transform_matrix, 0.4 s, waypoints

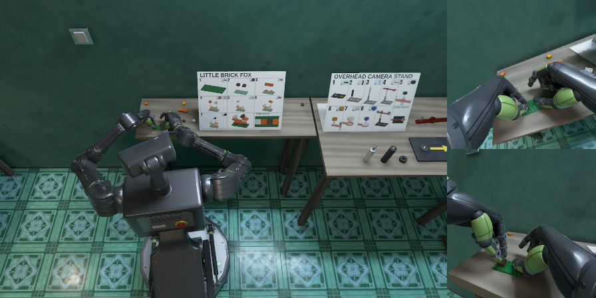R 539 23 807, 44 64 -64, 87 -13 47, 15, tips 15 25 124, 15 68 125, 6 43 74, -10 40 66, -22 39 60. L 520 64 810, 2 -32 -95, -100 3 -4, 0, tips 15 -40 124, 17 -53 126, 6 -43 74, -10 -40 66, -21 -39 60. Base. Camera -515 -149 2108, 54 -8 -84, -14 -99 0
right matrix: -0.219 0.873 0.435 0.539 0.761 -0.127 0.637 0.023 0.611 0.470 -0.637 0.807; gripper: 0.015; thumb: 0.015 0.025 0.124; index: 0.015 0.068 0.125; middle: 0.006 0.043 0.074; ring: -0.010 0.040 0.066; little: -0.022 0.039 0.060
left matrix: -0.043 -0.999 0.023 0.520 -0.949 0.033 -0.315 0.064 0.314 -0.035 -0.949 0.810; gripper: 0.000; thumb: 0.015 -0.040 0.124; index: 0.017 -0.053 0.126; middle: 0.006 -0.043 0.074; ring: -0.010 -0.040 0.066; little: -0.021 -0.039 0.060
base: 0.000 0.000 0.000

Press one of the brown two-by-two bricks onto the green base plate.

right matrix: -0.219 0.878 0.425 0.539 0.765 -0.116 0.634 0.023 0.606 0.464 -0.646 0.804; gripper: 0.022; thumb: 0.012 0.020 0.125; middle: 0.006 0.044 0.074; little: -0.021 0.039 0.059
left matrix: -0.042 -0.999 0.021 0.518 -0.949 0.034 -0.313 0.065 0.312 -0.033 -0.950 0.797; thumb: 0.018 -0.065 0.114; index: 0.022 -0.027 0.114; middle: 0.006 -0.043 0.072; ring: -0.010 -0.040 0.064; little: -0.020 -0.039 0.057
